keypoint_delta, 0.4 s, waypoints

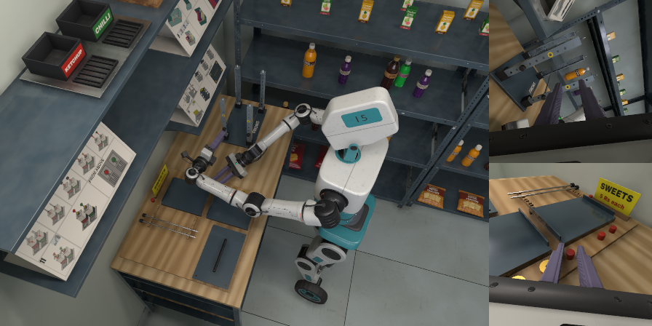R -161 1699 1000, -78 47 -42, -47 0 88, 26. L -118 1469 1121, 47 5 88, 25 -97 -8, 34. Base. Camera 1727, -1 83 55, 100 1 0

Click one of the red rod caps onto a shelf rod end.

R500501501488499523512500477 L500500500 B500500500
